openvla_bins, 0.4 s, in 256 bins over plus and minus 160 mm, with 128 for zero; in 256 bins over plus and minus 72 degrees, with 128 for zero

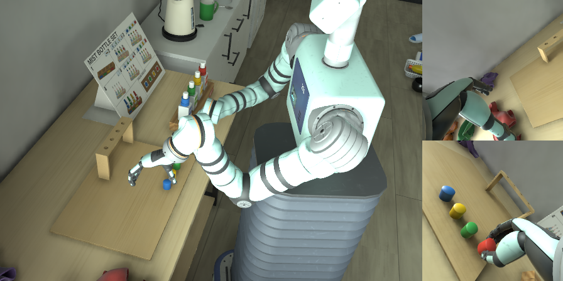R -106 35 1589, -8 75 66, -100 -7 -3, 18, tips 13 25 104, 20 56 105, 5 55 105. L -142 99 1119, -7 75 66, 100 4 6, 81, tips 13 10 103, 18 -89 104, 3 -89 105. Base. Camera 1926, 7 -75 -66

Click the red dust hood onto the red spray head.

138 58 104 127 137 135 10 128 128 128 128 128 128 128 128 128 128 128 128 128 128 128 255 128 128 128 128 128 128 128 128 128 128 128 128
